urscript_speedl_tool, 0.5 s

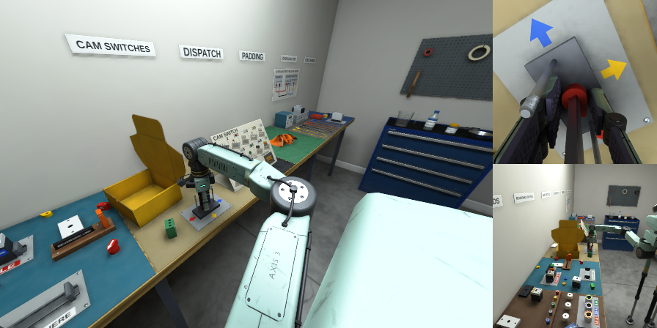R -168 485 516, 0 100 0, 33 0 -94, 28. Base. Camera 523, 0 50 87, 100 0 0

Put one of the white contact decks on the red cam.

speedl(in_tool([0.000, 0.001, -0.025, 0.00, 0.00, 0.00]), a=5)
rq_move(185)
set_base([0.000, 0.000, 0.000])
